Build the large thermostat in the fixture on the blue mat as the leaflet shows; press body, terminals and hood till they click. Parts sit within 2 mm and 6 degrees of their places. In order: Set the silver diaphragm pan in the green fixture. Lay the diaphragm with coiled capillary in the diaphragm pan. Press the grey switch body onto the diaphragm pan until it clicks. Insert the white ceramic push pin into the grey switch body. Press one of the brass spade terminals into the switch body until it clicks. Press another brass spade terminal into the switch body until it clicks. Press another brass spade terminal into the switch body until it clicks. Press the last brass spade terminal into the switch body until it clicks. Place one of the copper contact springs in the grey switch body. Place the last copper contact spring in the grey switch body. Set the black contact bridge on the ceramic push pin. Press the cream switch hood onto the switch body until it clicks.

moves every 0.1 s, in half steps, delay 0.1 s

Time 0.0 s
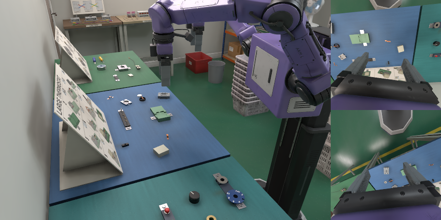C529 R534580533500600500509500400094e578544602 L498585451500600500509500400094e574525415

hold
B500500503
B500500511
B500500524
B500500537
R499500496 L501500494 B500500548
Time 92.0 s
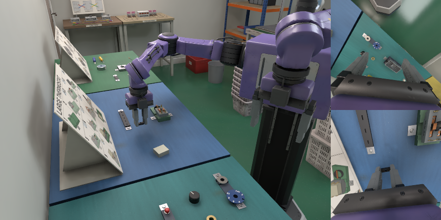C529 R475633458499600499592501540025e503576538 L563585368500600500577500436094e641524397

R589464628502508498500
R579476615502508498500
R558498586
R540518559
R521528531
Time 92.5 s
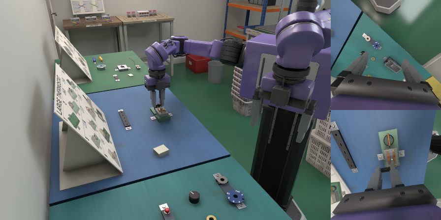C529 R491626482500600499594501535025e517584562 L563585368500600500577500436094e641524397

R510528515
R503518506
hold
hold
hold
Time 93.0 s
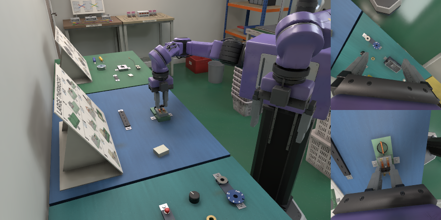C529 R494631486500600499594500535025e521587565 L563585368500600500577500436094e642524397

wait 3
R500504500
R500508500500502500500
R500512500
R500512500
R500508500
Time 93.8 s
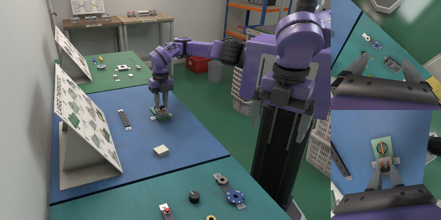C529 R494632486500600500594500534025e521587566 L563585368500600500577500436094e642524397

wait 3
R500500500
R500498502
hold
hold
R500502500
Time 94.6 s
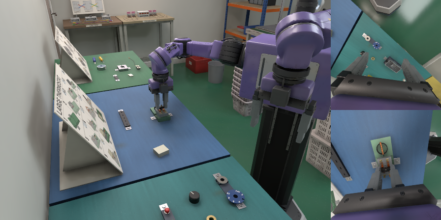C529 R494632487500600499594500534025e521587566 L563585368500600500577500436094e642524397

hold
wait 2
R500504500
R500506500500500500510
R500508500500500500507
hold
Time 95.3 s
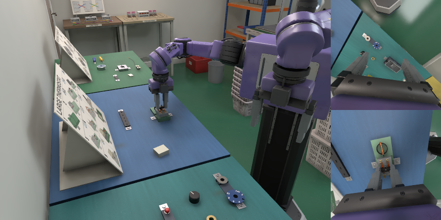C529 R494633487500600500594500534031e521587566 L563585368500600500577500436094e642524397

hold
R500500500
hold
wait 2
R500490500
R501478496500502500500
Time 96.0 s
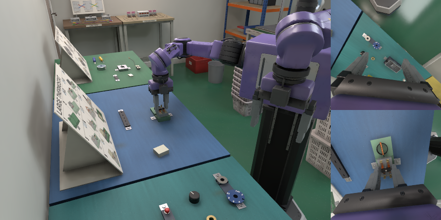C529 R494634487500600500594500534032e521587566 L563585368500600500577500436094e642524397

R501466480500510500500
R499464458500524500500
R498476421500548500500
R498494387500568500523
R498510359500586500500
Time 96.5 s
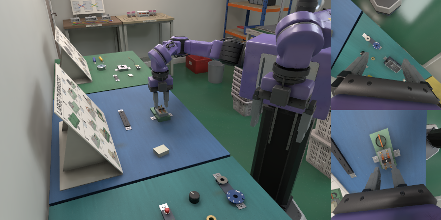C529 R494628480500600500598500520035e517584562 L563585368500600500577500436094e642524397

R500520342500594500500e419452361
R498524334500600500500e430456349
R500526332500602500500
R500528332498602500500
R501528336498600502500
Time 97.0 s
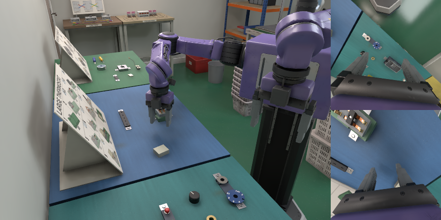C529 R493632449501600501590500457055e502574535 L563585368500600500577500436094e642524397

R499528354498588502500
R500526381498572502500
R499522419496548501500
R499516454496528501500
hold
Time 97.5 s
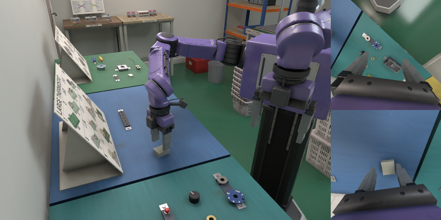C529 R494637425500600501558501418055e500569508 L563585367500600500577500436094e642524397

R499504494498506500500
hold
hold
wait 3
R500508500
R500516500
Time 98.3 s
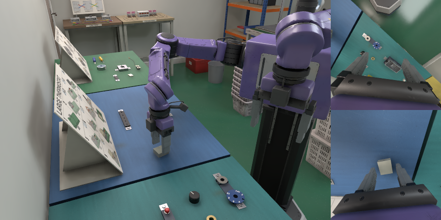C529 R494638423500600500554500416055e500569506 L563585368500600500577500436094e642524397

R502526502e498516500
R502528502
R502522502
hold
hold
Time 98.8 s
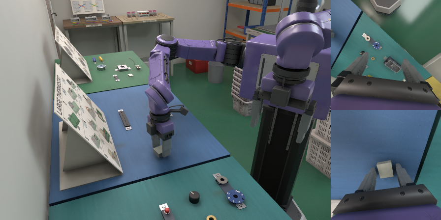C529 R494642423500600500554500416055e500572506 L563585368500600500577500436094e642524397

hold
R500500500500500500460
R500500500500500500460
R500500500500500500460
R500500500500500500490
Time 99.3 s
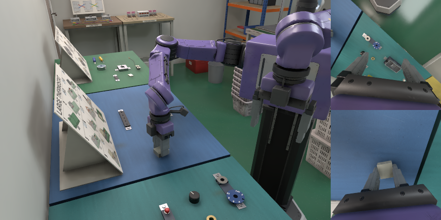C529 R494642423500600500554500416037e500572506 L563585368500600500577500436094e642524397

R500500500500500500490
R500500500500500500490
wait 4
R500490502
R501478508500496500500
R501462530500482500500
R501452559500464500500
R501450597500440500500
R502452629500422500500e509512632
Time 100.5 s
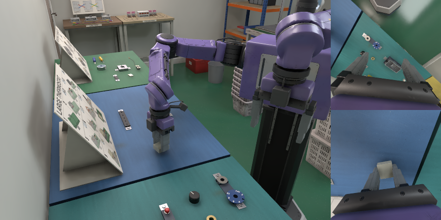C529 R494638427500600499560499420037e500570510 L563585367500600500577500436094e642524397

R502456654502408500500e520524653
R501460664502400500500e533536659
R502462670502396500500
R504462669502396500500
R504464665502398500500
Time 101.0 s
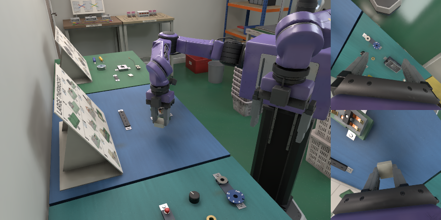C529 R494629454500600499594499467037e503575538 L563585368500600500577500436094e642524397

R504472655504404499500
R502490629504420499500
R503510597504440499500
R501526561502462500500
R501532530
